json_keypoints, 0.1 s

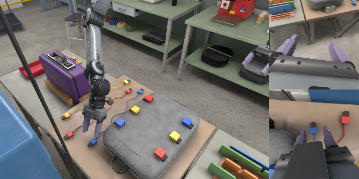R 518 -390 69, 47 -20 -86, -39 -92 0, 50. L 186 382 220, 46 -60 -66, -85 -50 -13, 94. Base. Camera 982 -167 747, -74 -5 -67, -7 100 0
{"right": {"points": [461.7, -365.5, 171.9, 532.0, -357.6, 68.8, 504.5, -421.6, 68.8]}, "left": {"points": [131.3, 453.8, 298.6, 137.4, 353.0, 212.3, 234.7, 410.4, 227.5]}, "base": [0.0, 0.0, 0.000]}

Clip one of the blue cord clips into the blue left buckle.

{"right": {"points": [461.6, -365.2, 158.6, 531.8, -357.2, 55.5, 504.4, -421.2, 55.4]}}
